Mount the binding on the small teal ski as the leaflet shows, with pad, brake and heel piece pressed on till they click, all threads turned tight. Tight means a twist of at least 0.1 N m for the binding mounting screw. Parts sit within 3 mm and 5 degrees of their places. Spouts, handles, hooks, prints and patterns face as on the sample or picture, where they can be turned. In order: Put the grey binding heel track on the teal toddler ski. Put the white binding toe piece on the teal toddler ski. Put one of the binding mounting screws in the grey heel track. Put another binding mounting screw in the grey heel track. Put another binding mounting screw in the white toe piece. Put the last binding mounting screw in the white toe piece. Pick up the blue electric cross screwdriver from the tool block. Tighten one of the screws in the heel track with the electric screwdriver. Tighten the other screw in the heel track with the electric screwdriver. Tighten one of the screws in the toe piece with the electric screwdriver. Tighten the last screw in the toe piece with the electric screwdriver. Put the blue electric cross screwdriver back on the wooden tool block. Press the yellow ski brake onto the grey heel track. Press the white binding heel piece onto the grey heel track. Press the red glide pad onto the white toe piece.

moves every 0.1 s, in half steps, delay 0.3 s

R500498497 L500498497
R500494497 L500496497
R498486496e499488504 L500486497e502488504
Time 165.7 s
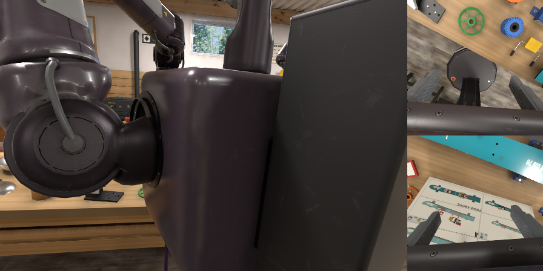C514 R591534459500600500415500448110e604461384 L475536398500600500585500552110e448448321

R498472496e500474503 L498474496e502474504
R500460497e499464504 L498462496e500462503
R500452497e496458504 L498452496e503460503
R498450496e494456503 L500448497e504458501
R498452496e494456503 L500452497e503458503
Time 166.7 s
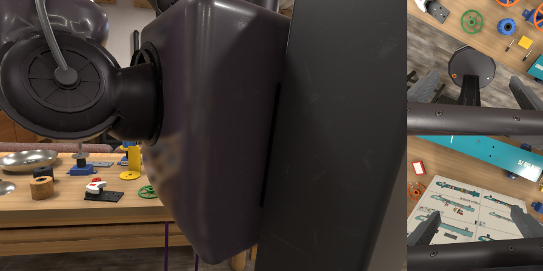C514 R591516459500600500415500448110e603443384 L475518398500600500585500552110e448432321

R498460496e499460504 L498460496e502460504
R498458496e499460504 L500458497e502460504
R500458497e499460504 L500460497e502460504
R500456497e499460504 L500458497e502460504
R498458496e499460504 L498458496e502460504
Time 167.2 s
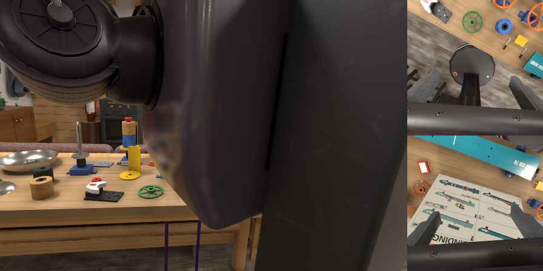C514 R591505459500600500415500448110e603432384 L475507398500600500585500552110e448420321

R498464496e500462506 L498464496e499462507
R500476497e504470507 L498476496e499466510
R500488497
hold
hold
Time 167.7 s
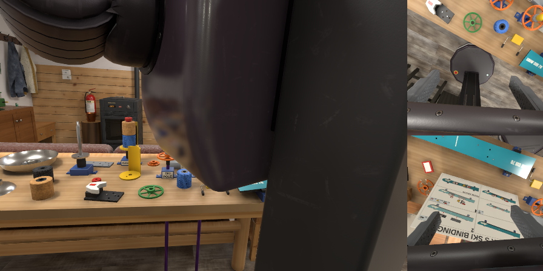C514 R591495459500600500415500448110e604422384 L475497398500600500585500552110e448410321

hold
hold
B501502498
L500498497 B503510491
B507521482
B512532472
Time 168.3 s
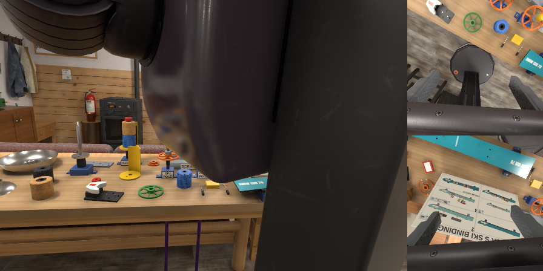C514 R592495459500600500415500448110e604421384 L475497398500600500585500552110e447409321

B516542463
B519550456
B521556451
B522559448
B522559447
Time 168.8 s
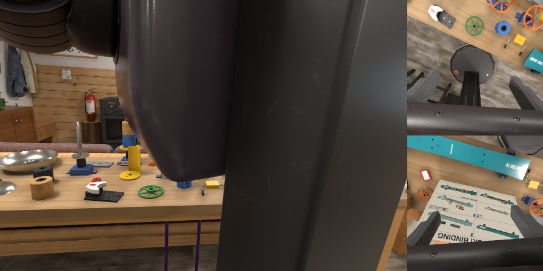C514 R589495449500600500410500457110e591421370 L467497399500600500590500544110e428409326

B522557448
B521553452
B518548457
B515540464
B511530472
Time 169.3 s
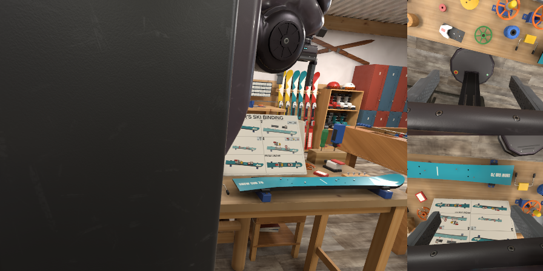C514 R579495429500600500403500475110e567421352 L450497404500600500597500525110e399409341

B507519482
B503508493
hold
hold
hold
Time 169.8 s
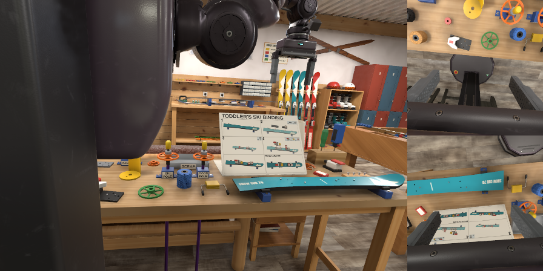C514 R572495419500600500401500486110e555421344 L441497409500600500599500514110e386409349

hold
hold
hold
hold
hold
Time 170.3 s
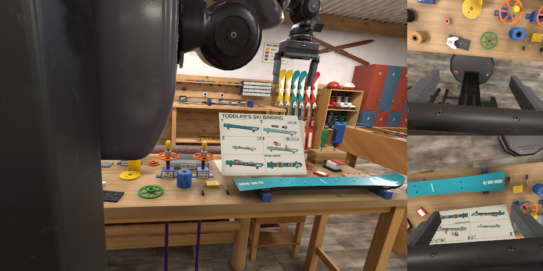C514 R573495419500600500401500486110e555421345 L442497408500600500599500514110e386409349

hold
hold
R498500496
R504508490500502500500
R512520484500504503500
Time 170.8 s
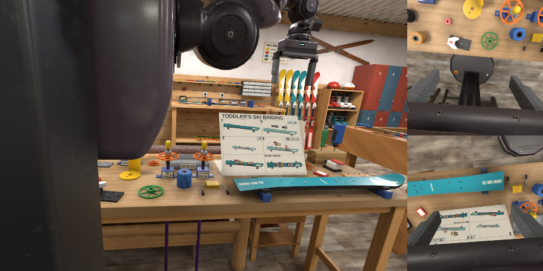C514 R573495419500600500401500486110e555421345 L442497408500600500599500514110e386409349

R519536477500506506500
R525552471502506507500e542540482
R523568467500506508500e550552479
R513582466499504510500e553560481
R498596470499502510500e553570484
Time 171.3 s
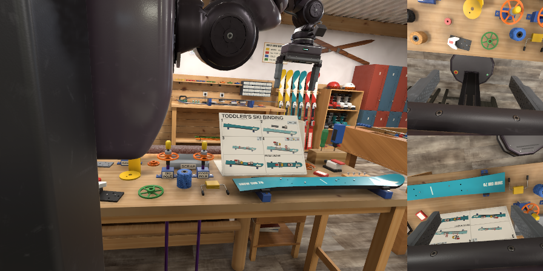C514 R577503415496600500401496489110e561427341 L442497408500600500599500515110e386409349

R481608477498498511500e554582493
R461616483496492513500e551590501
R442618492498488511500e546596513
R421614503498482511500e539600523
R403604510499476510500e530600539
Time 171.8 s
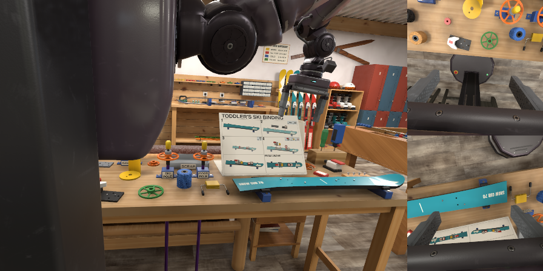C514 R577528409486599498401486490110e575447337 L442497408500600500599500514110e386409349

R387592518502472507500e521598547
R378576522504468504500e512584558
R376560524507464501500e501572569
R379546524510462498500e491564574
R386532522511462497500e484552576 Le504500504
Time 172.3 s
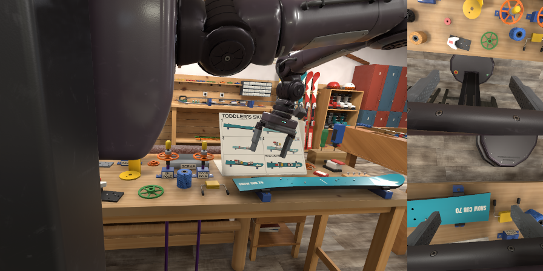C514 R548559412478597493409477466110e582473348 L442497409500600500599500515110e386409349

R397520519513464495500e480538574
R410508520515464492500e477524569
R424504514514468491500e476516560
R438500510512474493500e478506553
R452498507511480494500e480502542
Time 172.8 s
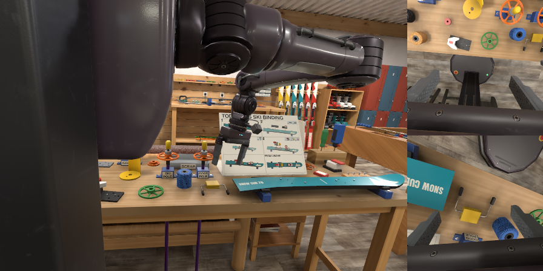C514 R521568418483599496424485437110e578486368 L442497409500600500599500515110e386409349

R466496507510486495500e484504529
R479496502506490497500e491498519
R490498499
hold
hold
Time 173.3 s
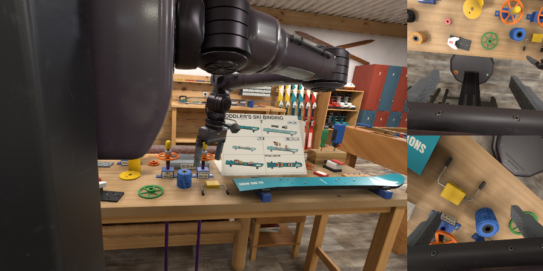C514 R507568421490599504438497421110e573486378 L442497408500600500599500515110e386409349

hold
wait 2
R497498494
hold
hold
L497500497500498500460
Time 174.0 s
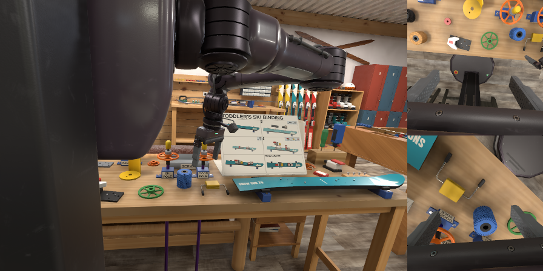C514 R507568421490599504439497421110e573486378 L442497408500600500599500515110e386409349

L492504503500488500460
L488508510500474500460
L482512516500460500500
L478516521501448499500
L475520523501442499465e479522543
L475520523500440500500e480526547
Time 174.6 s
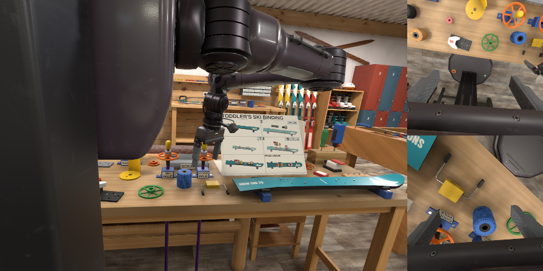C514 R507568421490599504439497421110e573486378 L440499411500600499595500532103e386411352

L475520523500438500500
L474520525500438500500
L475522523500438500500
L475522523501438501500
L474520525501438501500
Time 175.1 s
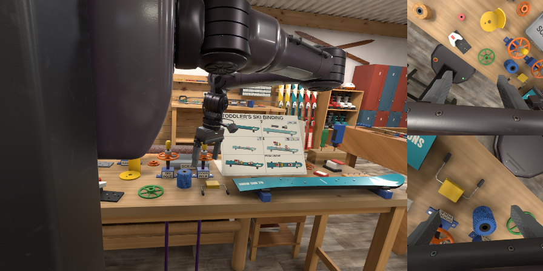C514 R507568421490599504439497421110e573486378 L433505418500600499561500579068e380416361

L474520525500438500500
L475520526501438499500
L474520525500438500500
L474520525500438500500
L474520525501438501500
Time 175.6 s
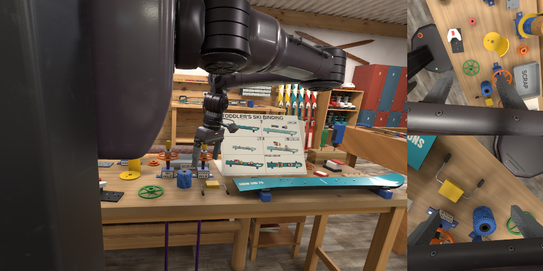C514 R507568421490599504439497421110e573486378 L427511426500600500506500600068e376422368

L475520523501438501500
L477520525501440499500
L474522525501440499500
L474520525500438500500e499522521
L474520525500438500500
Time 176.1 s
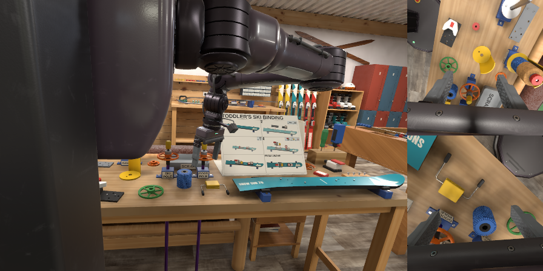C514 R507568421490599504439497421110e573486378 L421516433500600500454500589068e373429375

L477520525500438500500
L475520523500438500500
L474520525501438501500
L474522525501438501500
L474522525500438500500e506520517
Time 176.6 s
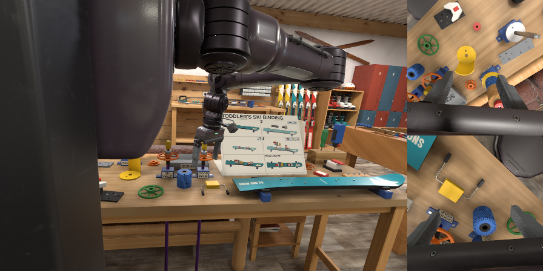C514 R507568421490599504439497421110e573486378 L414523441501600500409501542068e371436380

L475520523500438500500e508518515
L477520525500438500500
L475520526500438500500
L474520525501438501500
L474520525503438500500
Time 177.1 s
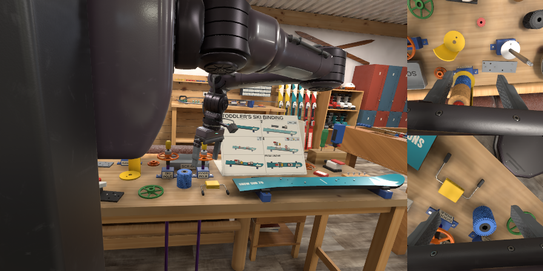C514 R507568421490599504439497421110e573486378 L408528448500600500401500490068e371442384

L475522523501438499500
L475522523500438500500
L475522523500438500500
L474526525500438500500
L474534525500440500500
